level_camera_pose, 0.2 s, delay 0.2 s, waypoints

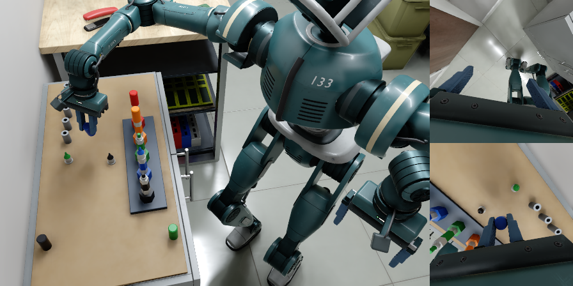R -323 813 721, -10 99 -12, -94 -6 33, 23. L 315 662 326, 0 100 0, -71 0 70, 110. Base. Camera 939, 3 77 64, 100 -4 0
R419703430490599488406494533023 L579666331500600500429500570110 B500500500

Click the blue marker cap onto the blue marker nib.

R447687417524596485423510437000
